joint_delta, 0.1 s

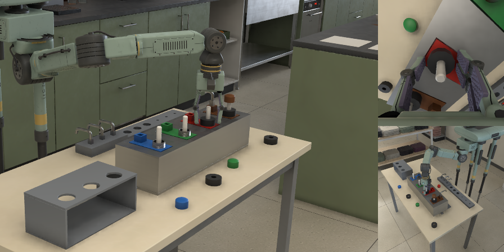R joints 19 109 -93 71 -71 93 109, 804 188 140, 0 0 -100, -83 -55 0, 58. Torso joints 597. Base. Camera 1782 -1434 753, -51 80 -32, 83 56 5

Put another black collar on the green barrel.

R494517510481511521492500 B500500500
